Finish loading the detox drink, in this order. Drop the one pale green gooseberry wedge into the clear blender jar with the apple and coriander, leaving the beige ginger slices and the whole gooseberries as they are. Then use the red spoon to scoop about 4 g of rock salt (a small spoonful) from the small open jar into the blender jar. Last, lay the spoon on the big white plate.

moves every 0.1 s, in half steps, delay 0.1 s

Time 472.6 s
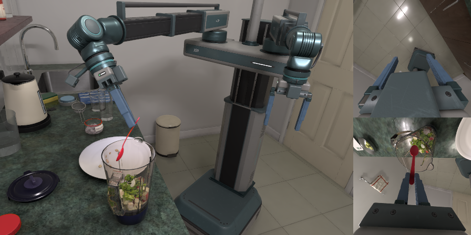C526 R475574386550581468501536593013e457523428 L583586417500600500404500529080e590523441

hold
hold
hold
hold
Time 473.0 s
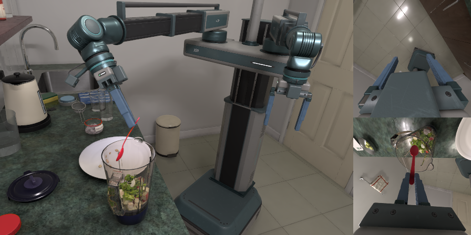C526 R475574386550581468501536593013e457523428 L583586417500600500404500529080e590523441

hold
hold
hold
hold
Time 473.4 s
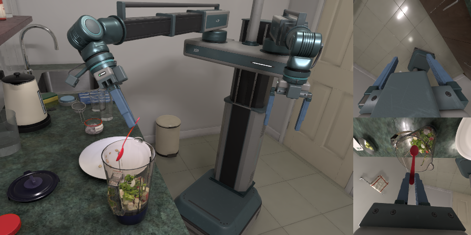C526 R475574386550581468501536593013e457523428 L583586417500600500404500529080e590523441

hold
hold
hold
hold
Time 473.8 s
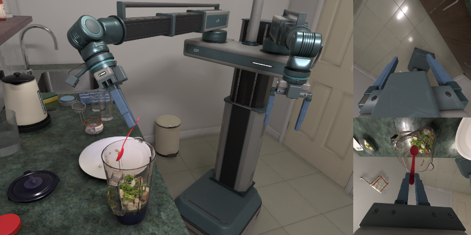C526 R475574386550581468501536593013e457523428 L583586417500600500404500529080e590523441

hold
hold
hold
hold
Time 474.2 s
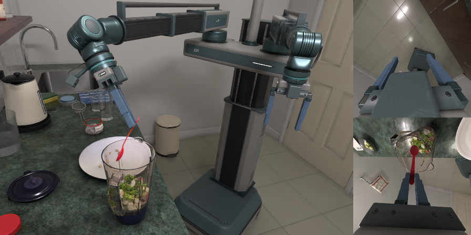C526 R475574386550581468501536593013e457523428 L583586417500600500404500529080e590523441

hold
hold
R506500502500502506500
R510506502500504513500
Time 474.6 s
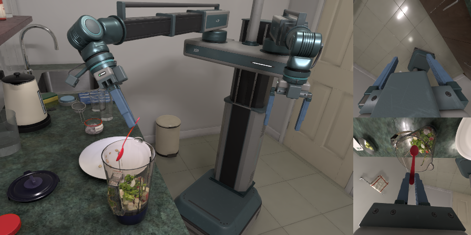C526 R475575386549581468501536593013e458523428 L583586417500600500404500529080e590523441

R517514500500506519500
R522518499499506527500
R524520498499506533500
R526518499499504538500
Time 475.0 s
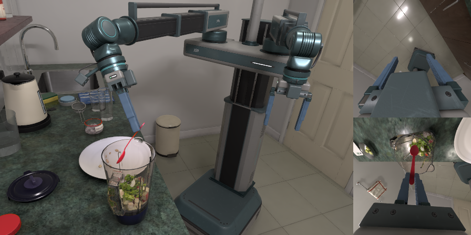C526 R479579385534588466499537593013e471523429 L583586417500600500404500529080e590523441

R523514502498500540500
R522508504498496540500
R521504501502492537500
R520502499506492536500
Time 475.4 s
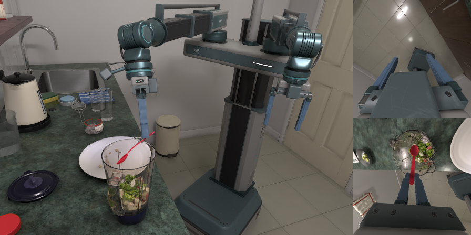C526 R484582385508593465487536593013e490523430 L583586417500600500404500529080e590523441

R515502499510492538500
R513500498512492536500
R513494500515490535500
R512490502515490535500
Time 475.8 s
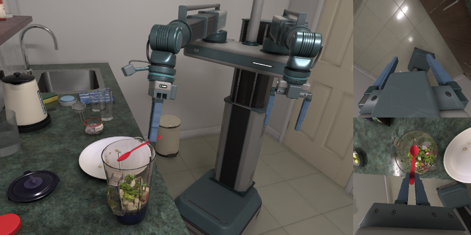C526 R487583384485595472473523593013e505523425 L583586417500600500404500529080e590523441

R509484505513490534500
R505478508511488534500
R500472517507486534500
R494466528500484534500
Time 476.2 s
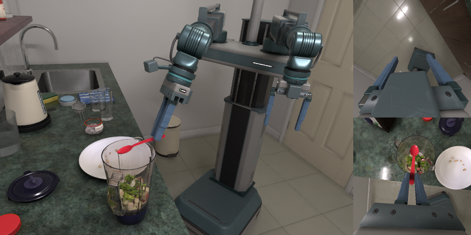C526 R489580385463590479461506592013e518523424 L583586417500600500404500529080e590523441

R484462550493480531500
R472462573489476526500
R461470590490476516500
R454482598495478509500
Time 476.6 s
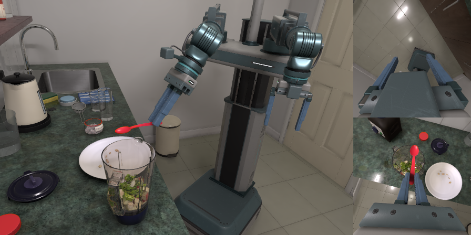C526 R484574396449579467446500584013e520523445 L583586417500600500404500529080e590523441

R451490599499478504500
R451494601499478502500
R451496601500480500500
R451496599500480500500
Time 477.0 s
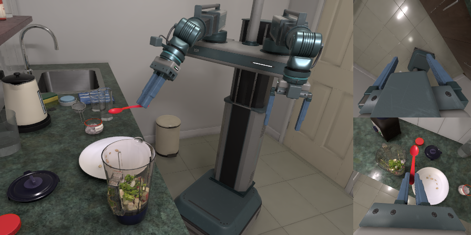C526 R475572415452577459435500576013e512523465 L583586417500600500404500529080e590523441

R456496586500482500500
R465496568500486500500
R476498544500492500500
R487498525
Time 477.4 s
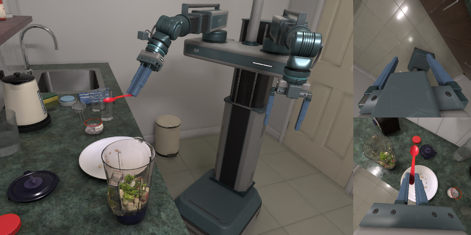C526 R466572433458577452425501566013e502523485 L583586417500600500404500529080e590523441

R496498511502498501500
hold
R501496503500500500500
hold
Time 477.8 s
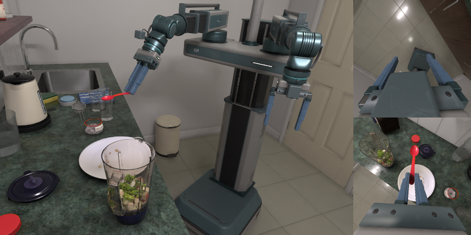C526 R464572436459578452424500565013e501523489 L583586417500600500404500529080e590523441

hold
R501502503 L501502503
R501510503e500514500 L501510503e500514500
R501520503e500524500 L501520503e500524500
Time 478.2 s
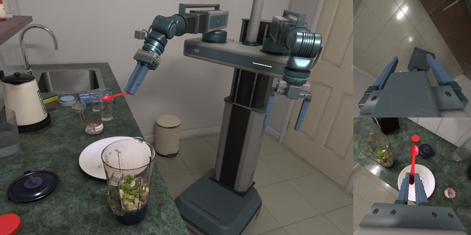C526 R464573436459578452424500565013e501525489 L583588417500600500404500529080e590525441

R501530503e500532500 L501530503e500532500
R501538503e500540500 L501538503e500540500
R501546503e499544497 L501546503e500544500
R501552503e496544494 L501554503e500544500
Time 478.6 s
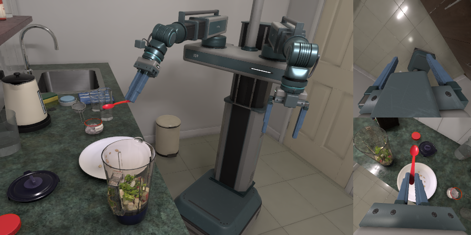C526 R464582436459578452424500565013e501533488 L583596417500600500404500529080e590533441

R499554502e496544494 L501556503e500544500
R499552502e495544496 L499556502e500544500
R501548503e498544499 L499554502e500544500
R501546503e502544501 L501554503e500544500
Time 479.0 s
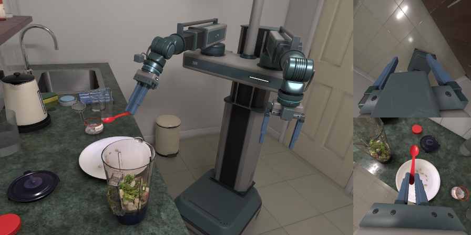C526 R464593435460579453424500565013e500543488 L583606417500600500404500529080e590543441

R501548503e498544499 L501556503e500544500
R501550503e498544499 L501556503e500544500
R501550503e498544499 L501556503e500544500
R501548503e498544499 L501556503e500544500
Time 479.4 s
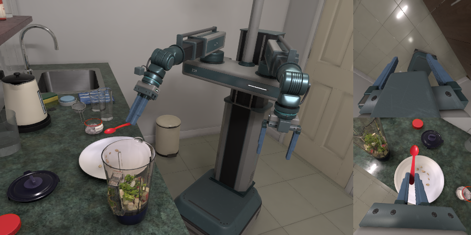C526 R464603436460579453424500565013e500553488 L583616417500600500404500529080e590553441

R501548503e500544500 L499554502e500544500
R501548503e500544500 L499554502e500544500
R499546502e500544500 L501554503e500544500
R499548502e498544499 L501554503e500544500
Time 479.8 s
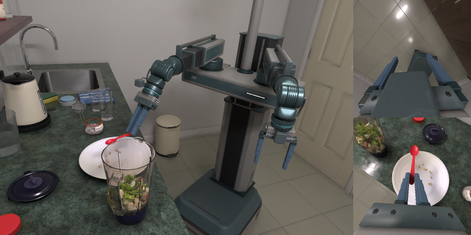C526 R464611436460579453424500565013e500560488 L583624417500600500404500529080e590560441

R501550503e498544499 L501556503e500544500
R501550503e498544499 L499556502e500544500
R501548503e500544500 L501554503e500544500
R501548503e500544500 L501554503e500544500
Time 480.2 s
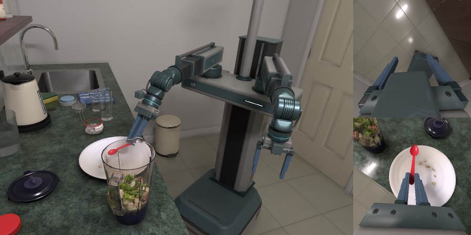C526 R464623436460579453424500565013e500573488 L583636417500600500404500529080e590573441

R501548503e500544500 L501554503e500544500
R501548503e500544500 L499554502e500544500
R499542502e501544503 L499550502e500544500
R499534502e504544506 L501542503e500544500
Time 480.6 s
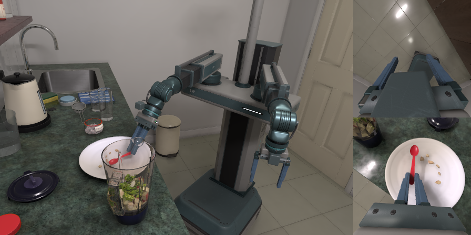C526 R464632436460578453424500565013e500583488 L583646417500600500404500529080e590583441

R501524503e503532503 L501528503e500532500
R501512503e502516501 L501512503e500516500
hold
hold
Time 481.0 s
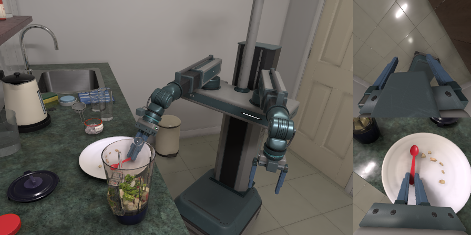C526 R464636436459578452424500565013e501587488 L583650417500600500404500529080e590587441

hold
R501498503 L500498500
R501500503 L500500500
R501502503 L501502503
R501502503 L501504503
R501504503 L501504503
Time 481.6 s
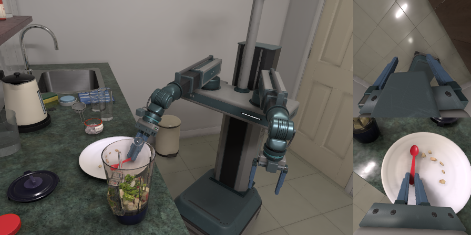C526 R464637436459578452424500565013e501588489 L583651417500600500404500529080e590588441

R500506500 L499506502
R500506500 L501506503
R501506503 L501506503
R501504503 L501504503
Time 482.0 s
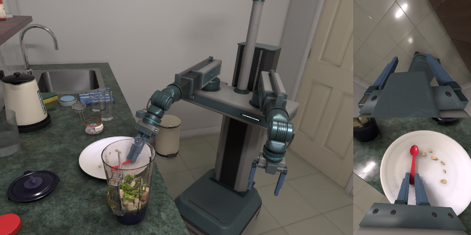C526 R464638435459578452424500565013e501589488 L583652417500600500404500529080e590589441

R501502503 L499504502
R501496503e500498500 L499496502e500498500
hold
hold
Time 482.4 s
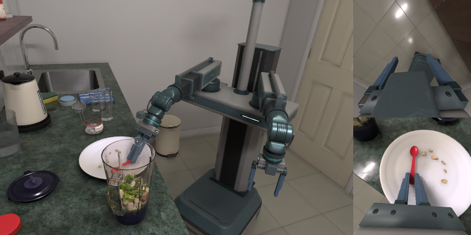C526 R464639436459577452424500565013e501590489 L583653417500600500404500529080e590590441

hold
hold
R499498502500500500514
hold
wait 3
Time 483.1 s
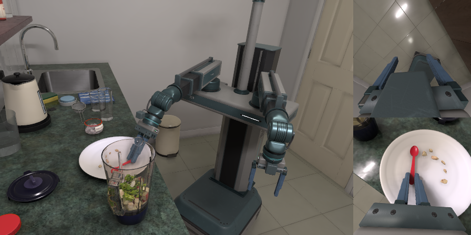C526 R464639435459578452424500565013e501590488 L583653417500600500404500529080e590590441

hold
hold
hold
R501494503 L502494501
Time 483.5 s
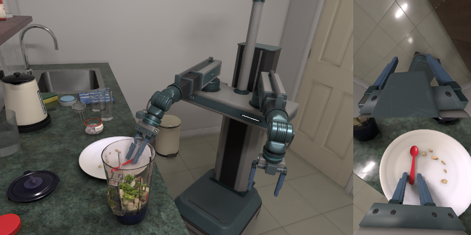C526 R464639436459578452424500565027e501590488 L583653417500600500404500529080e590590441

R501484503e500488500 L502484501e500488500
R501470503e500472500 L501470503e500472500
R501454503e502462501 L501454503e500462500
R501442503e505456504 L499442502e500456500
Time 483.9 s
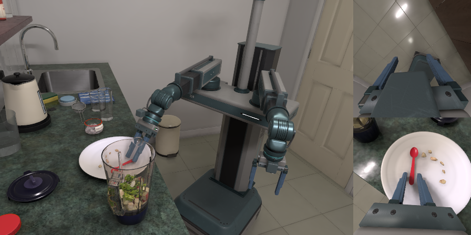C526 R464635436459578452424500565027e501585489 L583649417500600500404500529080e590585441

R501440503e504454506 L499438502e500454500
R500444500e501456503 L501440503e500456500
R500446500e500456500 L501440503e500456500
R501452503e499456497 L501446503e500456500
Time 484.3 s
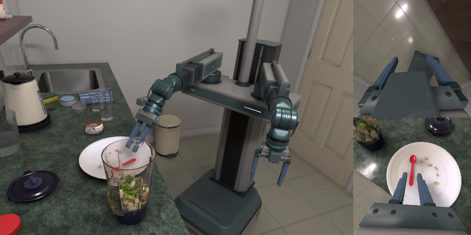C526 R464624435458577451424500565027e501575489 L583639417500600500404500529080e590575441

R501464503e497462497 L499460502e500462500
hold
hold
L501500503
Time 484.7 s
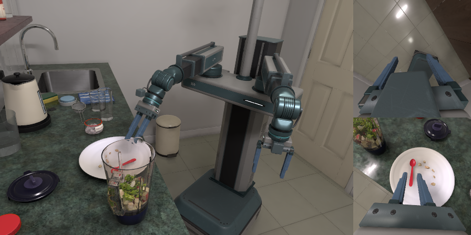C526 R464619435459578452424500565027e501570488 L583633417500600500404500529080e590570441

hold
hold
hold
hold
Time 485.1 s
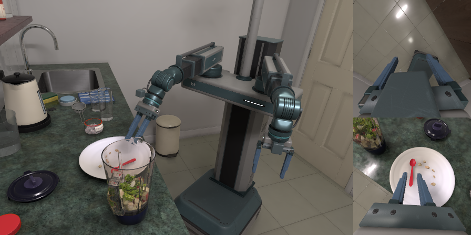C526 R464619435459578452424500565027e501570488 L583633417500600500404500529080e590570441

hold
hold
hold
hold
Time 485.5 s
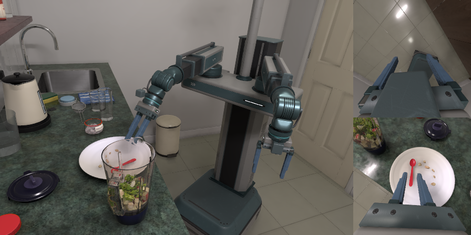C526 R464619435459578452424500565027e501570488 L583633417500600500404500529080e590570441

done
